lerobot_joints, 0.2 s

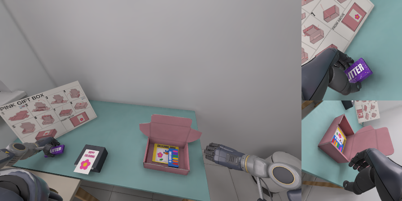R joints 102 52 -103 115 84 -56 -84, 402 -235 883, 50 0 -87, 15 98 9, 40, tips 15 20 125, 21 74 125, 4 74 125, -12 75 122, -28 77 109. L joints 95 84 -136 66 -39 10 137, 348 634 761, 1 1 -100, -93 -37 -2, 51, tips 16 -15 125, 20 -87 129, 4 -73 126, -13 -78 122, -27 -83 109. Torso joints 577. Base. Camera 115 16 1446, 74 13 -66, 17 -99 0
{"right_j1.pos": 102.4, "right_j2.pos": 52.3, "right_j3.pos": -102.5, "right_j4.pos": 114.8, "right_j5.pos": 83.6, "right_j6.pos": -56.1, "right_j7.pos": -84.2, "right_grip.pos": 41, "right_thumb_x.pos": 15.3, "right_thumb_y.pos": 19.6, "right_thumb_z.pos": 124.6, "right_index_x.pos": 21.2, "right_index_y.pos": 74.0, "right_index_z.pos": 125.3, "right_middle_x.pos": 4.0, "right_middle_y.pos": 74.2, "right_middle_z.pos": 125.2, "right_ring_x.pos": -12.4, "right_ring_y.pos": 75.1, "right_ring_z.pos": 121.6, "right_little_x.pos": -27.5, "right_little_y.pos": 77.1, "right_little_z.pos": 108.9, "left_j1.pos": 94.5, "left_j2.pos": 83.7, "left_j3.pos": -135.6, "left_j4.pos": 66.2, "left_j5.pos": -39.2, "left_j6.pos": 10.4, "left_j7.pos": 136.6, "left_grip.pos": 53, "left_thumb_x.pos": 15.8, "left_thumb_y.pos": -14.7, "left_thumb_z.pos": 124.7, "left_index_x.pos": 20.4, "left_index_y.pos": -87.3, "left_index_z.pos": 128.6, "left_middle_x.pos": 3.7, "left_middle_y.pos": -73.4, "left_middle_z.pos": 126.0, "left_ring_x.pos": -12.7, "left_ring_y.pos": -78.1, "left_ring_z.pos": 121.6, "left_little_x.pos": -27.2, "left_little_y.pos": -83.5, "left_little_z.pos": 109.1, "t1.pos": 577.1, "forward.pos": 0.0, "left.pos": 0.0, "turn_left.pos": 0.0}

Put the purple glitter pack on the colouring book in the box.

{"right_j1.pos": 102.5, "right_j2.pos": 52.3, "right_j3.pos": -102.6, "right_j4.pos": 114.8, "right_j5.pos": 83.6, "right_j6.pos": -56.1, "right_j7.pos": -84.3, "right_grip.pos": 42, "right_thumb_x.pos": 15.5, "right_thumb_y.pos": 20.0, "right_thumb_z.pos": 125.1, "right_index_x.pos": 21.2, "right_index_y.pos": 74.8, "right_index_z.pos": 125.2, "right_middle_x.pos": 4.0, "right_middle_y.pos": 74.2, "right_middle_z.pos": 125.3, "right_ring_x.pos": -12.8, "right_ring_y.pos": 75.2, "right_ring_z.pos": 121.5, "right_little_x.pos": -27.8, "right_little_y.pos": 77.7, "right_little_z.pos": 108.9, "left_j1.pos": 94.8, "left_j2.pos": 89.3, "left_j3.pos": -136.5, "left_j4.pos": 70.4, "left_j5.pos": -37.4, "left_j6.pos": 10.8, "left_j7.pos": 138.6, "left_grip.pos": 37, "left_thumb_x.pos": 15.1, "left_thumb_y.pos": -26.9, "left_thumb_z.pos": 122.5, "left_index_x.pos": 20.7, "left_index_y.pos": -92.2, "left_index_z.pos": 127.7, "left_middle_x.pos": 4.3, "left_middle_y.pos": -62.0, "left_middle_z.pos": 123.3, "left_ring_x.pos": -12.8, "left_ring_y.pos": -78.7, "left_ring_z.pos": 121.6, "left_little_x.pos": -27.3, "left_little_y.pos": -84.0, "left_little_z.pos": 109.1, "t1.pos": 577.2, "forward.pos": -0.2, "left.pos": 0.0, "turn_left.pos": 0.0}
